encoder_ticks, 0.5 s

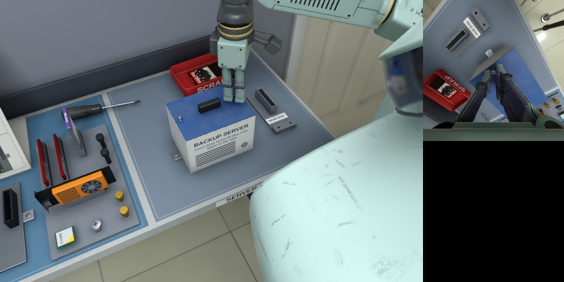R joints 69 115 -62 118 125 -100 6, 579 -4 135, 0 0 -100, -79 62 0, 7. Torso joints 561. Camera 104 249 611, 60 -24 -77, -42 -91 -4
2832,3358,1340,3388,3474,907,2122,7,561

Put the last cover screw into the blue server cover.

2846,3359,1335,3385,3473,913,2906,0,561
